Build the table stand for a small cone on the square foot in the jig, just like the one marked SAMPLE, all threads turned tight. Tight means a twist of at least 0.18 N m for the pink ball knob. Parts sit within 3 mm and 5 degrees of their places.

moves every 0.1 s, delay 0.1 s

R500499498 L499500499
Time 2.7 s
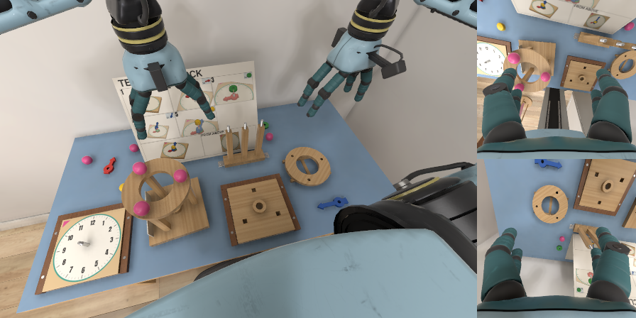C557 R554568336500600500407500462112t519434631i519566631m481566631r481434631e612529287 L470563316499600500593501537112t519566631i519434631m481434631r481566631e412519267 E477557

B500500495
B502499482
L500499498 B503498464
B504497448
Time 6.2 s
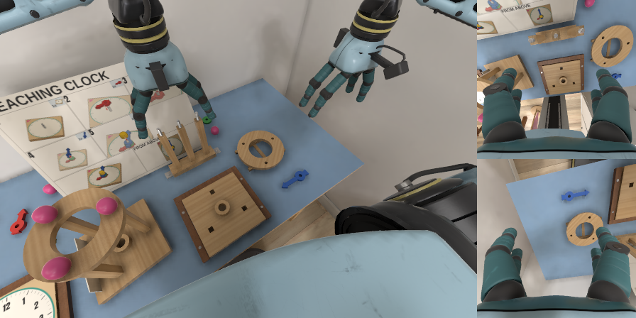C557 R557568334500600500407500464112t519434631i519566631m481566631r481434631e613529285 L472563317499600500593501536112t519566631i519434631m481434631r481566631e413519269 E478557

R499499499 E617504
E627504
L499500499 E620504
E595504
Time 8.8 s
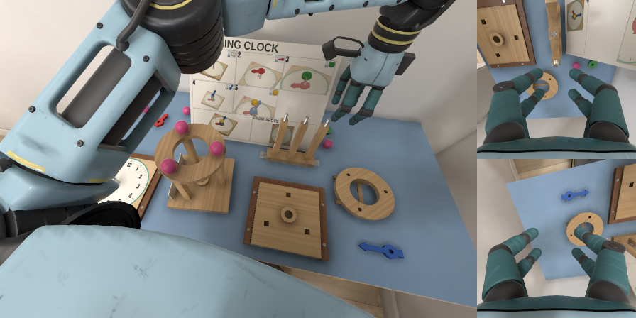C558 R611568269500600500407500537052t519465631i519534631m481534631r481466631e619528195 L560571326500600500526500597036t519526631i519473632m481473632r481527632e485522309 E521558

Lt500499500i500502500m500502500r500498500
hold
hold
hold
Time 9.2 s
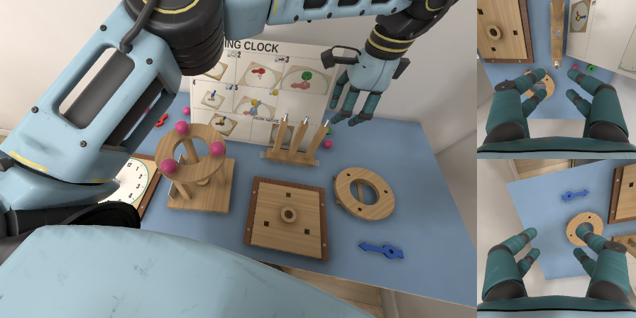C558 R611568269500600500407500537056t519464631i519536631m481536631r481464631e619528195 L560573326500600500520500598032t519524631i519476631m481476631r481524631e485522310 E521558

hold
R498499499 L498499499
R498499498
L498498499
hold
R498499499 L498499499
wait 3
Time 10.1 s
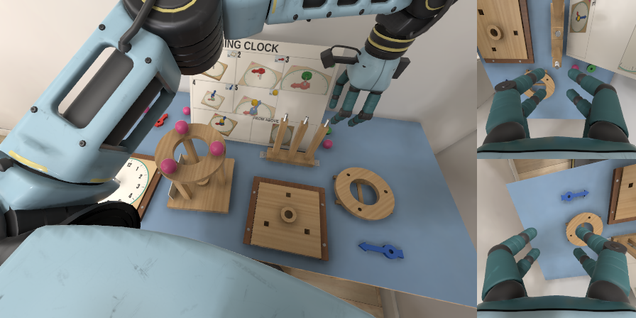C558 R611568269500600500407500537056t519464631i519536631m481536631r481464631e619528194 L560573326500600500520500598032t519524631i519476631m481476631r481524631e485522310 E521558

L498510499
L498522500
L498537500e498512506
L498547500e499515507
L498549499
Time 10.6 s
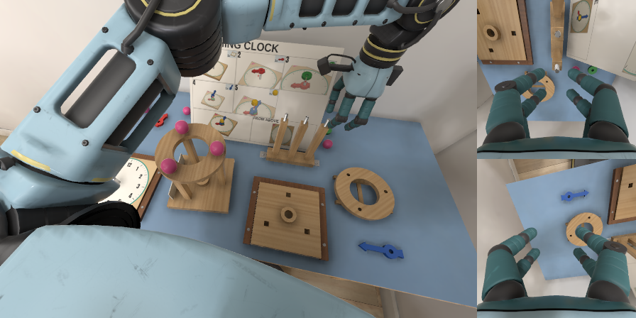C558 R611568269500600500407500537056t519464631i519536631m481536631r481464631e619528195 L559578326500600500520500598032t519524631i519476631m481476631r481524631e484524311 E521558

L498544499
L498530499
hold
hold
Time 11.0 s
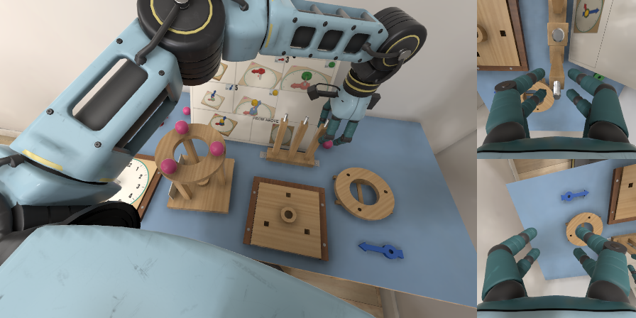C558 R611568269500600500407500537056t519464631i519536631m481536631r481464631e619528194 L559592326499600500520500598032t519524631i519476631m481476631r481524631e484529313 E521558

R499499499 L499501499t500494500i500507500m500507500r500493500
Lt500488500i500513500m500513500r500487500
Lt500488500i500513500m500513500r500487500
Lt500493498i500511497m500511497r500489497
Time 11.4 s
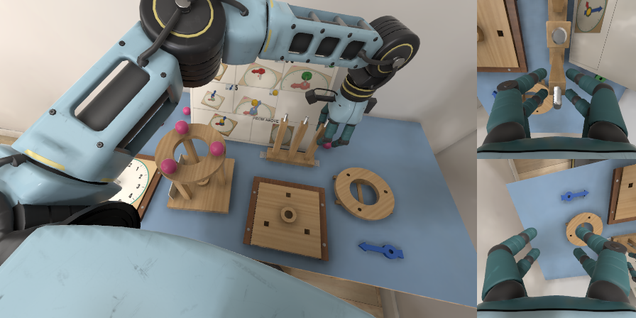C558 R611568269500600500407500537056t519464631i519536631m481536631r481464631e619529194 L559594326500600500520500598022t519519631i519481632m481481632r481520632e484529313 E521558

Lt500486493i500522489m500521489r500479489
Lt500480489i500531481m500527483r500473483
Lt500482491i500527485m500520488r500480488
Lt500479490i500531482m500521487r500479487
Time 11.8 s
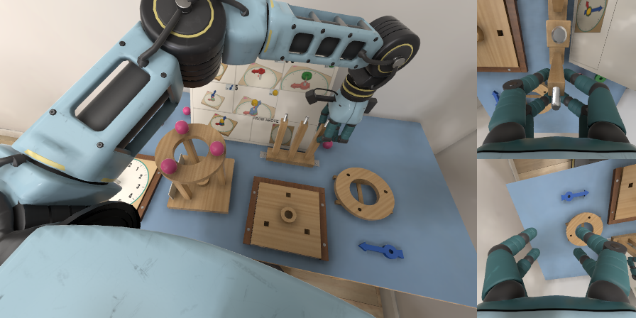C558 R611568269500600500407500537056t519464631i519536631m481536631r481464631e619529194 L559594326500600500520500598012t519514630i519486631m481495627r481505627e484529313 E521558

Lt500478489i500533480m500523486r500477486
Li500534479m500523485r500477485
hold
Li500533480
hold
L498498499
L498489499
L498479497
L496472488m500522486r500478486
L493471475
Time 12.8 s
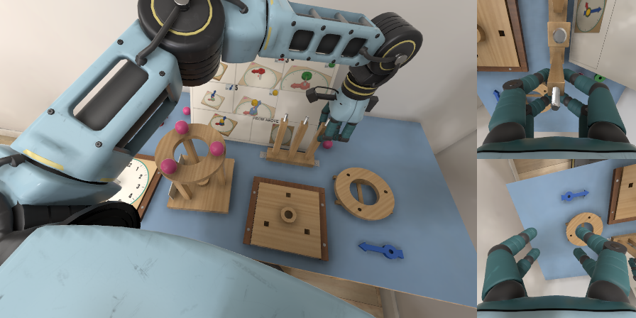C558 R611568269500600500407500537056t519464631i519536631m481536631r481464631e619529194 L559592326500600500520500598011t519514630i519486631m481495627r481505627e484528313 E521558

L490477457
L488484442499501500500
L487493432
L488500427498501500500
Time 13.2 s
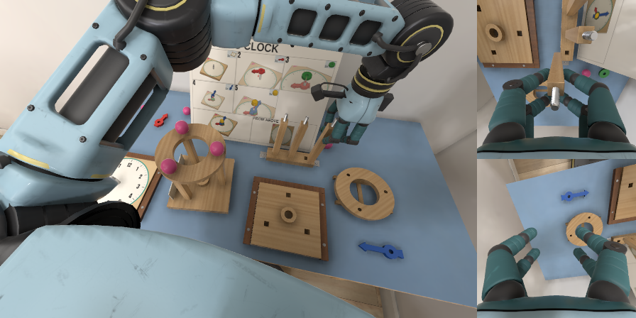C558 R611568269500600500407500537056t519464631i519536631m481536631r481464631e619529194 L557584316500600500520500598011t519514630i519486631m481495627r481505627e481522312 E521558

L488505425497500500500
L489508425
L488508426497500501500
L488508429
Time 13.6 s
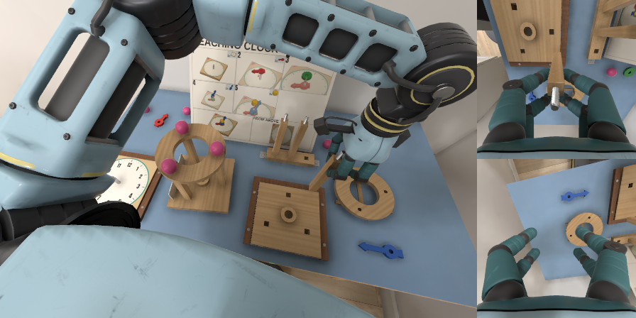C558 R611568269499600500407500537056t519464631i519536631m481536631r481464631e619528195 L554585294501600499521501598011t519514630i519486631m481495627r481505627e479517311 E521558

L489507439
L490506453
L493504470
hold
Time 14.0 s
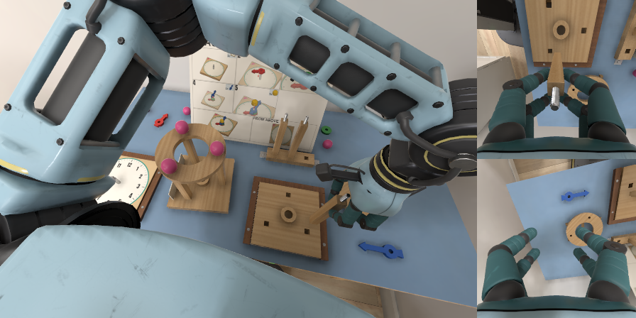C558 R611568269500600500407500537056t519464631i519536631m481536631r481464631e619528195 L550587273500600498521502598011t519514630i519486631m481495627r481505627e483514306 E521558

hold
L498500498499500500500
hold
hold
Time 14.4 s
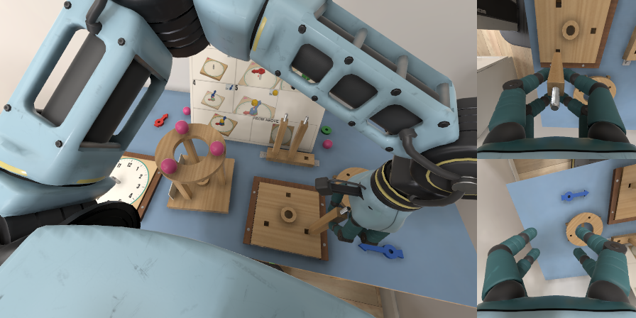C558 R611568269500600500407500537056t519464631i519536631m481536631r481464631e619528195 L550588271499600497521503598011t519514630i519486631m481495627r481505627e483514306 E521558

hold
L498501500
L497503500501500499500
L495505500
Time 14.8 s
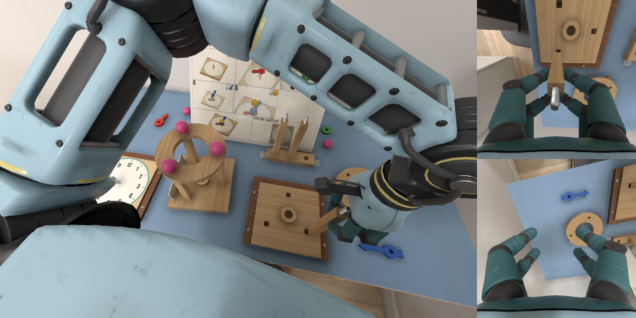C558 R611568269500600500407500537056t519464631i519536631m481536631r481464631e619528195 L549588271499600497521503598011t519514630i519486631m481495627r481505627e483514306 E521558

L495505500
L495505500501499500500
L497505500e501498497
L498506500
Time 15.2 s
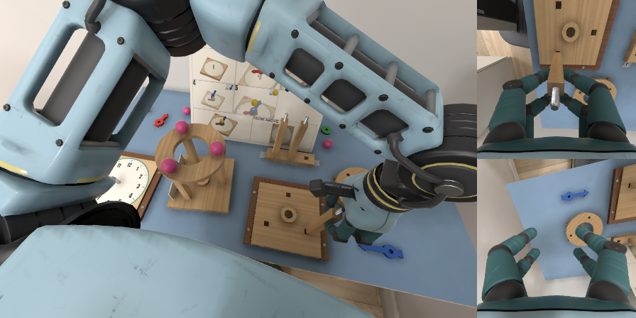C558 R611568269500600500407500537056t519464631i519536631m481536631r481464631e619528195 L548590271500600498520502598011t519514630i519486631m481495627r481505627e483514307 E521558

L498506499
L498506499
L498507500
L499507500
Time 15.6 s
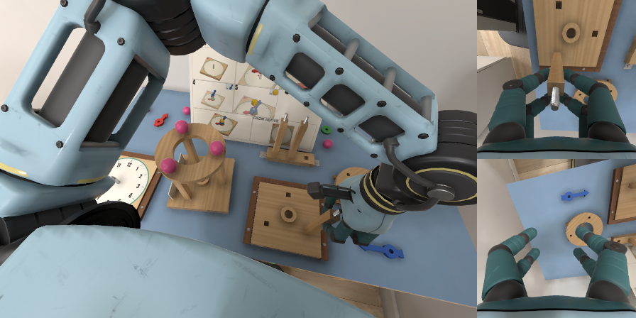C558 R611567269500600500407500537056t519464631i519536631m481536631r481464631e619528195 L548591271500600498520502598011t519514630i519486631m481495627r481505627e483514306 E521558

L499507500t500479490
L499506499
L499506499
hold
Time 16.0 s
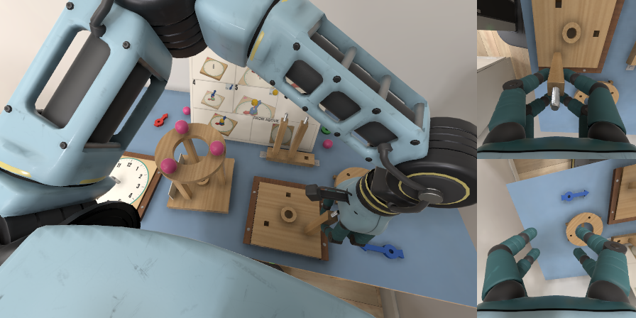C558 R611567269500600500407500537056t519464631i519536631m481536631r481464631e619528195 L548594271500600498520502598011t519514630i519486631m481495627r481505627e484515306 E521558

hold
L499499500
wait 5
Lt500487495i500521490m500514493r500486493
Lt500498499i500504499m500502499r500498499
Lt500502500i500498500m500498500r500502500
Lt500504500i500496500m500496500r500504500
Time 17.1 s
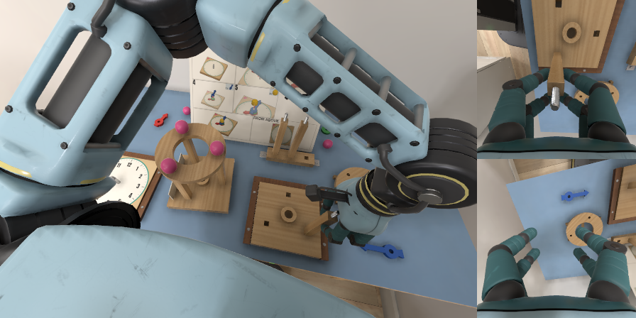C558 R611567269500600500407500537056t519464631i519536631m481536631r481464631e619528195 L548594271500600498520502598013t519515631i519485631m481494628r481506628e484515306 E521558

Lt500508500i500492500m500490501r500510501
Lt500510500i500491499m500487502r500513502
L498500499t500506500i500494499m500487502r500512502
Li500497500m500491502r500509502
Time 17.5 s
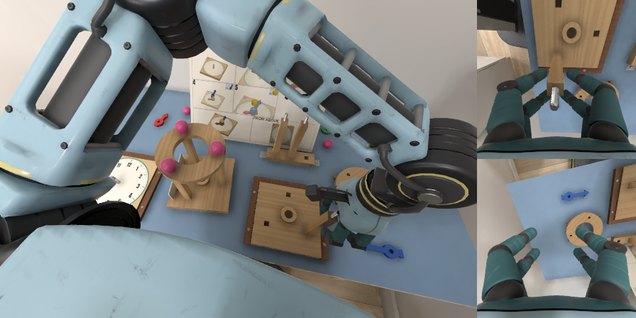C558 R611567269500600500407500537056t519464631i519536631m481536631r481464631e619528195 L548594271500600498520502598032t519524631i519477631m481482629r481518629e484515306 E521558

Lm500494501
Lm500497501r500504501
hold
hold
L499485500m500499500
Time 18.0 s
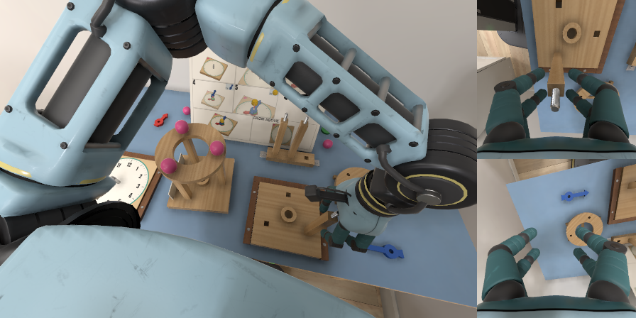C558 R611567269500600500407500537056t519464631i519536631m481536631r481464631e619528195 L548594271500600498520502598033t519524631i519476631m481477631r481523631e484515306 E521558

L499469500
L499451500
L499442501
L498443508
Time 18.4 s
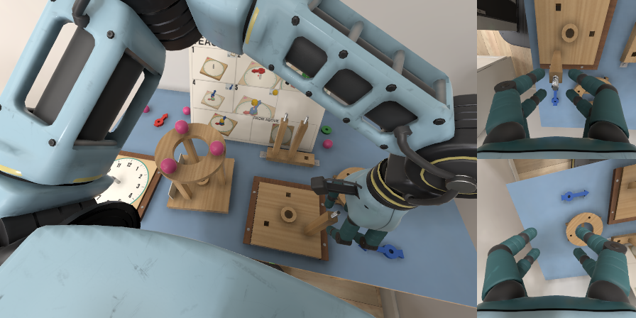C558 R611567269500600500407500537056t519464631i519536631m481536631r481464631e619528195 L548585271500600498520502598033t519524631i519476631m481476631r481524631e482512306 E521558

L498450520
L498462540501501500500
L497474557
L497487570
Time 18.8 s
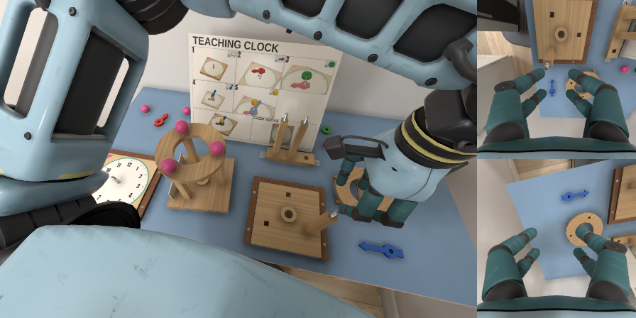C558 R611567269500600500407499537056t519464631i519536631m481536631r481464631e619528195 L548570278500600498520502598033t519524631i519476631m481476631r481524631e477508306 E521558

L496497575502500500500
L496504578
L496508578
L496510577502500500500
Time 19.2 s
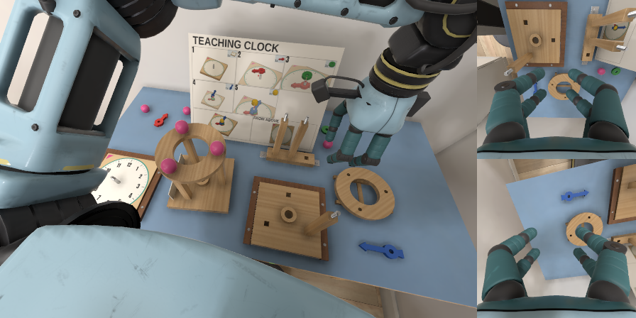C558 R611567269500600500407500537056t519464631i519536631m481536631r481464631e619528195 L548568301500600499521501598033t519524631i519476631m481476631r481524631e472511311 E521558

L496510574
L496510563
L497509550
L498506531
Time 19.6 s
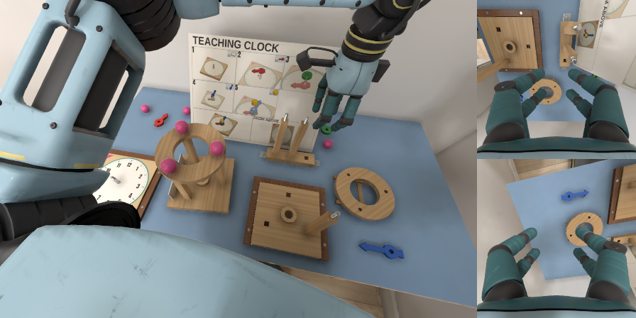C558 R611567269500600500407500537056t519464631i519536631m481536631r481464631e619528194 L548571322500600499521501598033t519524631i519476631m481476631r481524631e471517315 E521558

L498504516
hold
hold
hold
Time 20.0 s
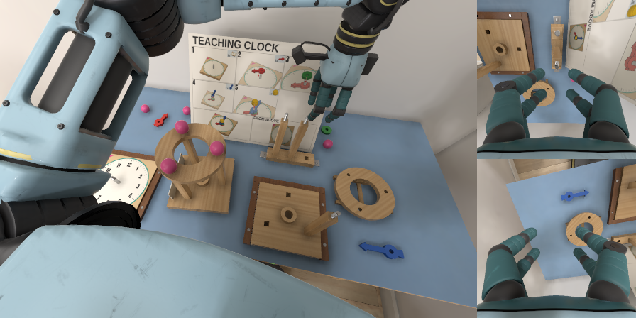C558 R611567269500600500407500537056t519464631i519536631m481536631r481464631e619528194 L547573328500600500521500598033t519524631i519476631m481476631r481524631e471519316 E521558

hold
L499510500
L499522500
L499537500
L499547500
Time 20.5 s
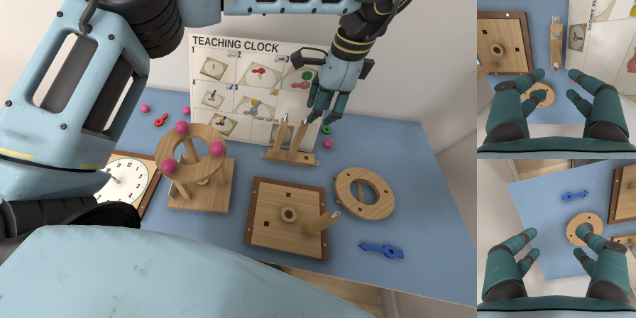C558 R611567269500600500407500537056t519464631i519536631m481536631r481464631e619528194 L547576329500600500521500598033t519524631i519476631m481476631r481524631e471520316 E521558

L498549499
L498544499
L498530499
L499516499
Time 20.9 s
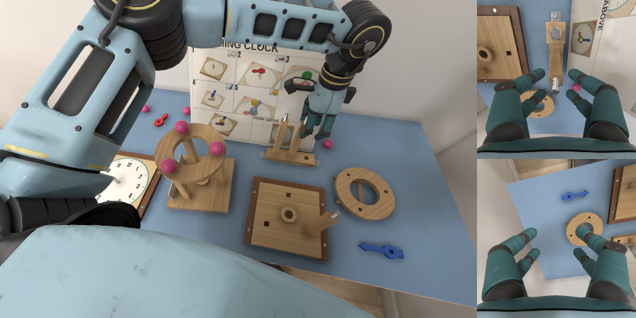C558 R611567269500600500407500537056t519464631i519536631m481536631r481464631e619528194 L547591329500600500520500598033t519524631i519476631m481476631r481524631e472526319 E521558

hold
Lt500495500i500506500m500505500r500495500
Lt500489500i500512500m500511500r500489500
Lt500489500i500512500m500511500r500489500
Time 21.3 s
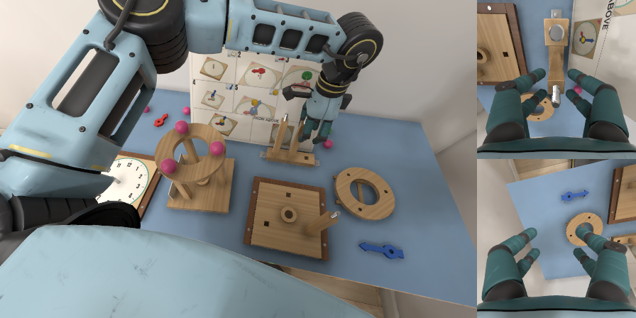C558 R611567269500600500407500537056t519464631i519536631m481536631r481464631e619528194 L548593329500600500521500598028t519522631i519478631m481478631r481522631e472527319 E521558

Lt500495500i500502499m500505500r500495500
Lt500494498i500512495m500511496r500489496
Lt500485493i500526486m500523488r500477488
Lt500477487i500538476m500533478r500467478
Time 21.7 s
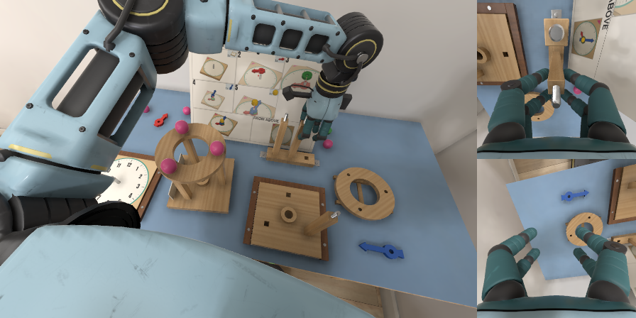C558 R611567269500600500407500537056t519464631i519536631m481536631r481464631e619528194 L548593329500600500521500598014t519515631i519485631m481489629r481511629e472527319 E521558

Li500535477m500526482r500474482
Lt500477488i500537477m500525483r500475483
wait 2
L498489499
L497479497
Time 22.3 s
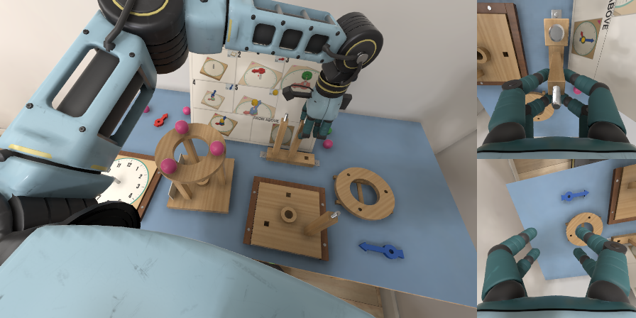C558 R611567269500600500407500537056t519464631i519536631m481536631r481464631e619528194 L547593329500600500521500598011t519513630i519486630m481495627r481505627e472527319 E521558

L493471488
L487471476e487479496
L478476460
L471484447499500501500
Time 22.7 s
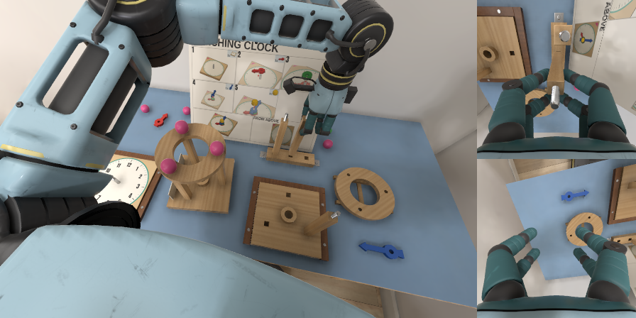C558 R611567269500600500407500537056t519464631i519536631m481536631r481464631e619528194 L546587326501600500521500598011t519513630i519486630m481495627r481505627e470524319 E521558

L468492437498500501500
L467499432
L468505429
L468508428498500501500
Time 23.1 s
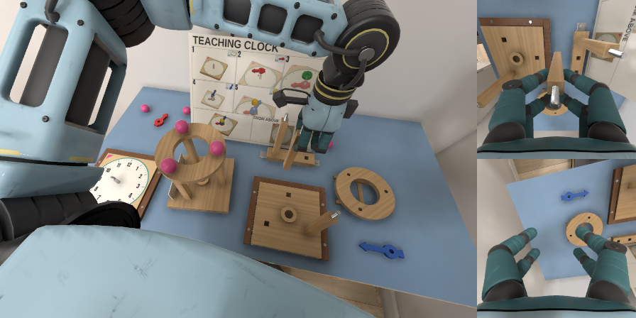C558 R611567269499600500407499537056t519464631i519536631m481536631r481464631e619528194 L538583309501600500521500598011t519513630i519486631m481495627r481505627e462517318 E521558

L470509429
L473509431
L478509442
L483508454
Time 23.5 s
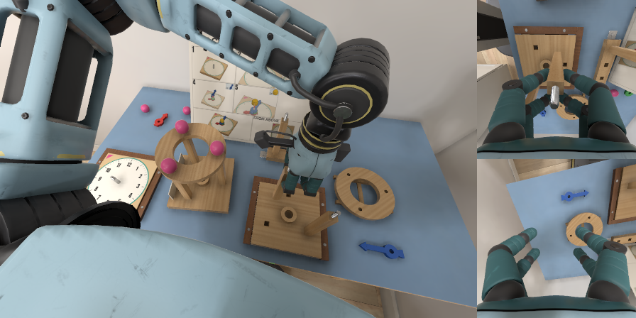C558 R611567269499600500407500537056t519464631i519536631m481536631r481464631e619528195 L528586286500600500520500598011t519513630i519486631m481495627r481505627e460512316 E521558

L489505471e506494495
Le504496497
L497501493
hold
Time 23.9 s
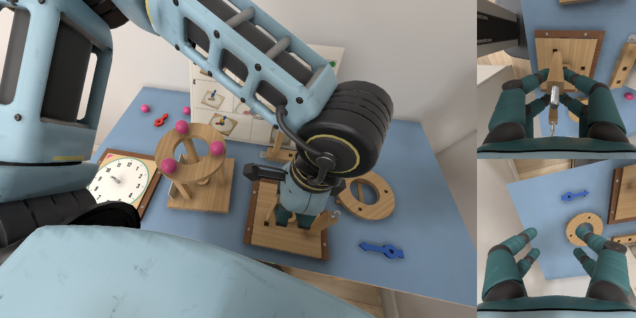C558 R611567269500600500407500537056t519464631i519536631m481536631r481464631e619528195 L525587277500600499520501598011t519513630i519486631m481495627r481505627e461510314 E521558

hold
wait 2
L497501500
L496503500499500500500
L495505500
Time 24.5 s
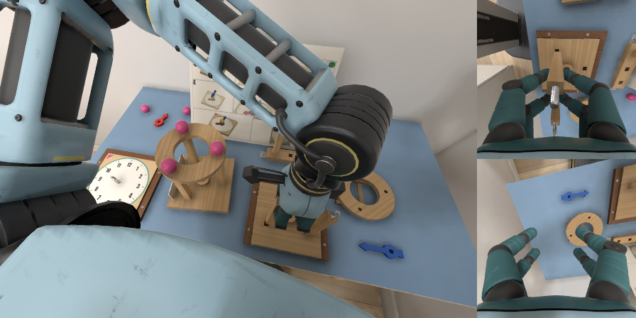C558 R611568269500600500407500537056t519464631i519536631m481536631r481464631e619528195 L524588276500600499520501598011t519513630i519486631m481495627r481505627e462511314 E521558

L496506499
L497507499
L498507499
L498508499
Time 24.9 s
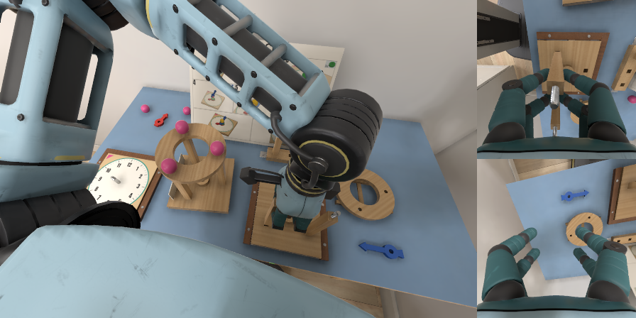C558 R611568269500600500407500537056t519464631i519536631m481536631r481464631e619528195 L524590276500600498520502598011t519513630i519486631m481495627r481505627e461511315 E521558

L498508500
L498508500
L499507500
L499507499
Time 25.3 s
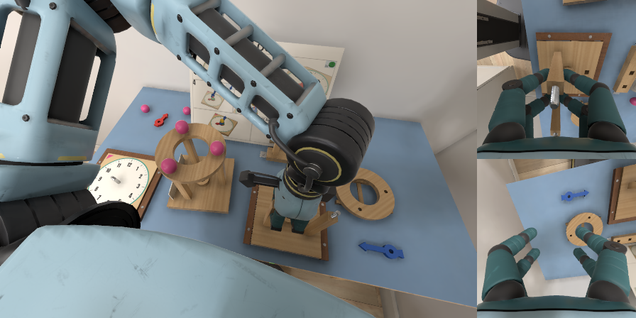C558 R611568269500600500407500537056t519464631i519536631m481536631r481464631e619528195 L523592276499600498521502598011t519513630i519486631m481495627r481505627e462512315 E521558

L499507499
hold
hold
L499499500
